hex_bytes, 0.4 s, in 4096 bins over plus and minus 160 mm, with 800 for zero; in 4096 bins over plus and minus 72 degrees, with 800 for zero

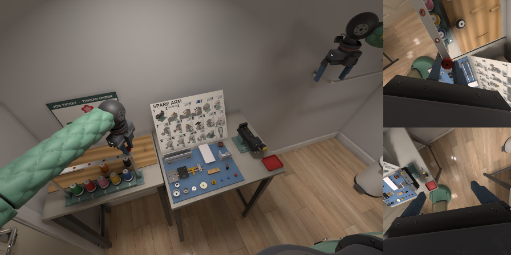R 614 431 714, 0 100 0, 99 0 13, 110. L -272 620 463, 0 100 1, 34 -1 94, 27. Base. Camera 1722, 0 73 69, 100 0 0

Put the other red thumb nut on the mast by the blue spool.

8187FC80D80080080000080E80982380D7FD7EEFFF800800800
